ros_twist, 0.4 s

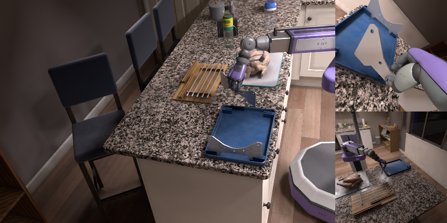R 462 476 121, 10 2 -100, -7 100 1, 0, tips 16 42 121, 20 59 122, 4 54 122, -12 53 119, -27 57 107. Base. Camera -232 1699 1072, 57 -57 -59, -78 -61 -16

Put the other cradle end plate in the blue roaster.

twist: {linear: {x: -0.144, y: 0.056, z: -0.002}, angular: {x: -0.02, y: -0.03, z: 0.42}}
gripper: {position: 0.000}
thumb: {thumb_x: 0.000, thumb_y: -0.003, thumb_z: 0.001}
index: {index_x: 0.000, index_y: -0.004, index_z: -0.002}
middle: {middle_x: 0.000, middle_y: 0.000, middle_z: 0.000}
ring: {ring_x: 0.000, ring_y: 0.000, ring_z: 0.000}
little: {little_x: 0.000, little_y: 0.000, little_z: 0.000}
cmd_vel: {linear: {x: 0.000, y: 0.000}, angular: {z: 0.000}}
